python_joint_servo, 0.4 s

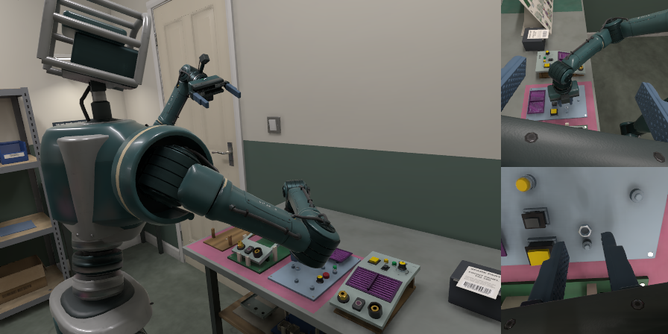R joints 50 32 -61 90 57 -94 -52, 480 -168 54, 1 0 -100, -99 -17 -1, 34. L joints 80 32 -30 94 -62 87 -35, 424 65 541, -7 -90 -43, -97 17 -19, 110. Torso joints 448. Base. Camera -222 -725 547, 67 71 -22, 71 -70 -7
right.servo_j([0.874, 0.563, -1.057, 1.578, 0.990, -1.644, -0.901])
right.gripper.move(0.034)
left.servo_j([1.404, 0.552, -0.531, 1.642, -1.078, 1.524, -0.605])
left.gripper.move(0.110)
torso.move(0.448)
base.move(0.000, 0.000, 0.000)

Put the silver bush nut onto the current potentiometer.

right.servo_j([0.863, 0.559, -1.060, 1.568, 0.978, -1.631, -0.889])
